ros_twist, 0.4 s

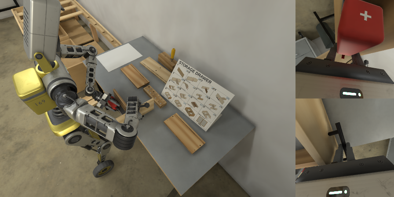R 328 -287 55, 0 0 -100, -3 -100 0, 11. L 277 -123 48, 49 -71 -51, 73 2 68, 42. Base. Camera 91 -765 1001, 34 49 -80, 82 -58 0

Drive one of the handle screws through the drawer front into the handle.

right_twist: {linear: {x: 0.000, y: 0.000, z: 0.000}, angular: {x: 0.00, y: 0.00, z: 0.00}}
right_gripper: {position: 0.000}
left_twist: {linear: {x: 0.000, y: 0.000, z: 0.000}, angular: {x: 0.00, y: 0.00, z: 0.00}}
left_gripper: {position: 0.001}
cmd_vel: {linear: {x: 0.000, y: 0.000}, angular: {z: 0.000}}
